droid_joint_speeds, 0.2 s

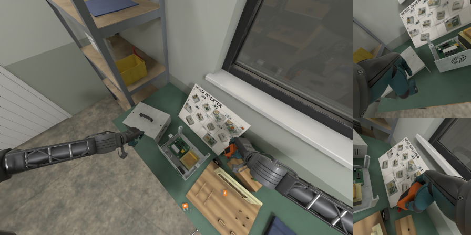R joints 50 72 -72 136 30 -66 68, 441 -227 244, 7 -1 -100, 99 9 7, 36, tips 17 22 124, 23 72 126, 4 73 126, -13 63 121. L joints 73 81 -106 129 33 -39 54, 416 276 172, 0 1 -100, -94 35 0, 6, tips 18 -32 106, 18 -62 108, 7 -43 74, -10 -40 66. Torso joints 478. Base. Head 11 59. Camera 227 13 827, 51 10 -86, 20 -98 0

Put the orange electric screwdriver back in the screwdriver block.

[-0.06, 0.05, 0.08, 0.06, -0.08, -0.44, 0.54, 0.78, 0.000, 0.000, 0.000, 0.000, 0.000, 0.000, 0.000, 0.000, 0.000, -0.001, -0.020, -0.006, 0.00, -0.01, 0.00, 0.00, 0.00, 0.00, 0.00, 0.94, 0.000, 0.000, 0.000, 0.000, 0.000, 0.000, 0.000, 0.000, 0.000, 0.000, 0.000, 0.000, 0.000, 0.000, 0.000, 0.00, 0.00, 0.00]
